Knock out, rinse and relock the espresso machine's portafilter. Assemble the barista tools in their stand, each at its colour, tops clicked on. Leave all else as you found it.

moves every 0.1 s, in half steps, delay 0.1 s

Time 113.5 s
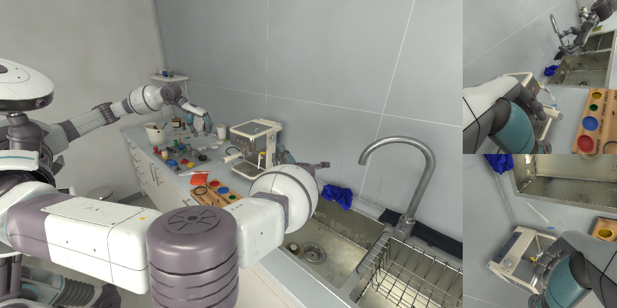C527 R546602438488464593497593536036t521530653i534586655m509586655e485566293 L455602505508599489400509502036t521470653i534414654m509414655e319579540

R516496387518510504500 L423506520483444505500
R514492388518510502500 L423506520483444505500
R514494388518510502500 L423506520485442507500
R514496388520510503500e453522433 L423508520485442507500e434488494
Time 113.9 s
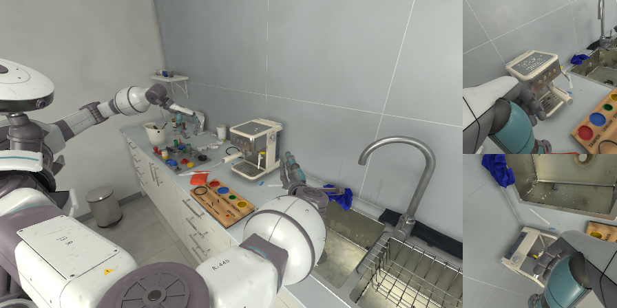C527 R549601414495453588498588547036t521530653i534586655m509586655e476574275 L439603509511598482408504462036t521470653i534414654m509414655e302578541

R516496387520510503500 L423506520485444505500
R516496387520510503500 L423506520485444505500
R515498389518510504500 L423510520485442507500
R515494389518510502500 L423508520485442507500
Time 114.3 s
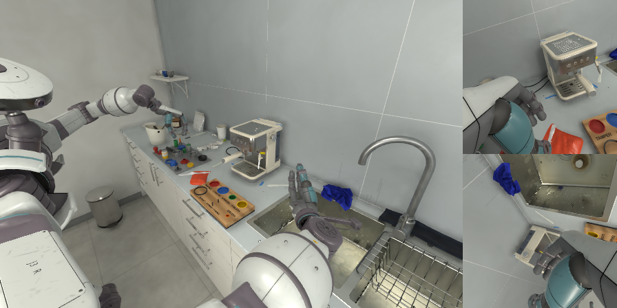C527 R552599391502441581500581559036t521530653i534586655m509586655e467578261 L423605513516596477430495428036t521470653i534414654m509414655e289576539

R515494389518510502500 L423506520485444507500
R515494389520510503500 L424506518485444507500
R514494399518508504500 L424506518485444507500e457490489
R509498438510504501500 L421508519485444507500e458492487
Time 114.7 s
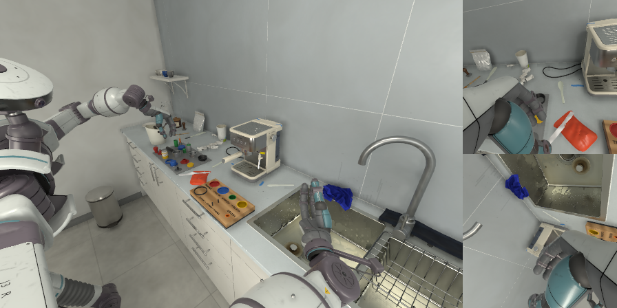C527 R555598367509432572503573568036t521530653i534586655m509586655e457580252 L408606516523594475465484408036t521470653i534414654m509414655e278576537

R503500478504502499500 L421508519485444507500e456492487
L423508520483442507500
L423508520483442507500
L424506518485444507500
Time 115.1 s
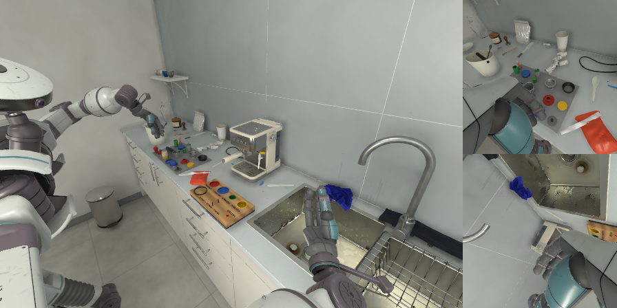C527 R556597362510430570504571570036t521530653i534586655m509586655e455581249 L392607520531592475505472404036t521470653i534414654m509414655e268574534

L431504514487450506500
L457504508492468506500
L484502503
hold
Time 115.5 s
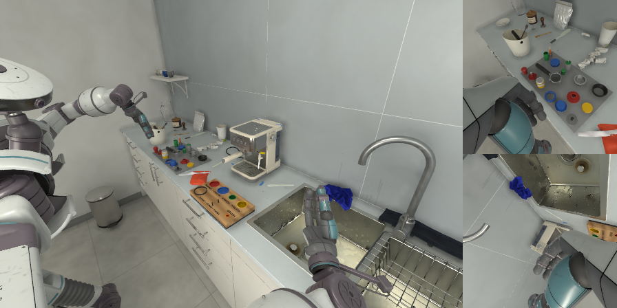C527 R556597362510429570504571571036t521530653i534586655m509586655e455581249 L380608523535591478533466412036t521470653i534414654m509414655e261575531

hold
hold
hold
R498496499
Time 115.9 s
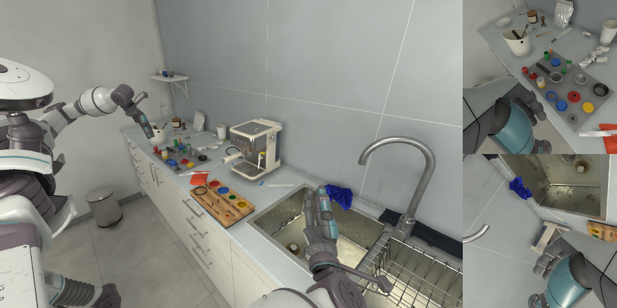C527 R556598362510429570504571571036t521530653i534586655m509586655e455581249 L381608523534591478533466412036t521470653i534414654m509414655e261575531

hold
R500498500
hold
hold
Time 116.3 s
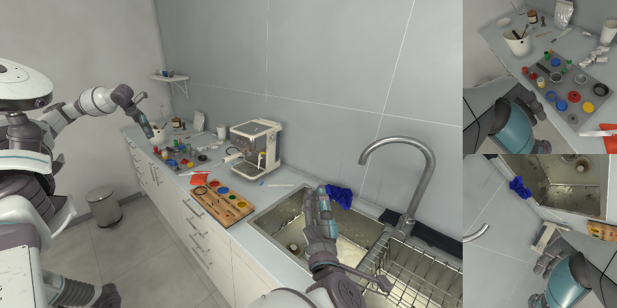C527 R556597362510430570504571571036t521530653i534586655m509586655e455581249 L381608523534591478533466412036t521470653i534414654m509414655e261575531

L499500504
L493496525502508501500t500499500m500501500
L486498552507516505500
L477526585512526508500
